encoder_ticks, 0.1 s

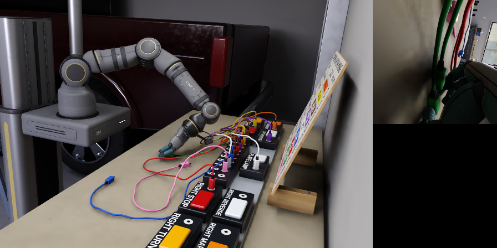R joints -35 69 -37 76 0 89 77, 405 -15 2, -73 0 -69, 0 -100 0, 11, tips 14 23 91, 14 57 91, 6 37 62. Torso joints 565. Base. Camera 821 -965 432, -32 90 -29, 94 35 6
1649,2827,1622,2912,2051,3058,2923,11,14,23,91,14,57,91,6,37,62,565,0,0,2048

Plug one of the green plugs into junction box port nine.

1653,2832,1622,2902,2051,3062,2923,12,14,23,90,14,57,91,6,37,62,565,0,0,2048
